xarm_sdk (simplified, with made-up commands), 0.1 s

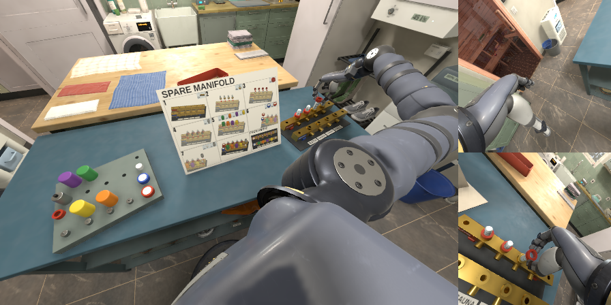R 245 -788 119, 0 0 -100, 98 -20 0, 20, tips 15 28 124, 23 64 125, 6 64 125, -10 43 56, -22 42 51. L 297 558 239, 0 0 -100, -88 -48 0, 96, tips 15 12 123, 21 -106 124, 4 -106 125, -13 -107 122, -28 -104 102. Base. Head -45 52. Camera 103 -53 521, 43 -43 -79, -71 -70 0
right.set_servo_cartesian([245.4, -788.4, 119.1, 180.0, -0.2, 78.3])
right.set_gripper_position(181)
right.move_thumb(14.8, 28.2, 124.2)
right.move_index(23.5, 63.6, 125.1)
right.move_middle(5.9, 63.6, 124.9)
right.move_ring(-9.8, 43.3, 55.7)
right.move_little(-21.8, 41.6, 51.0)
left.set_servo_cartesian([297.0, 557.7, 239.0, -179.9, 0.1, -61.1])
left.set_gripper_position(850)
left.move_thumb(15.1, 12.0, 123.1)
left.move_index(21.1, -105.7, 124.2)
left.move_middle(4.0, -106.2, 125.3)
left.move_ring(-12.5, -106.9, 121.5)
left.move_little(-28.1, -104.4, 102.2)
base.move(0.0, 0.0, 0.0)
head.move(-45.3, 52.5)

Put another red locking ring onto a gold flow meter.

right.set_servo_cartesian([244.9, -787.9, 117.8, 180.0, -0.2, 78.3])
right.set_gripper_position(44)
right.move_thumb(14.8, 40.2, 121.2)
right.move_index(22.5, 57.1, 123.4)
right.move_middle(5.7, 57.8, 122.9)
right.move_ring(-9.9, 42.8, 55.8)
right.move_little(-21.4, 41.5, 51.2)
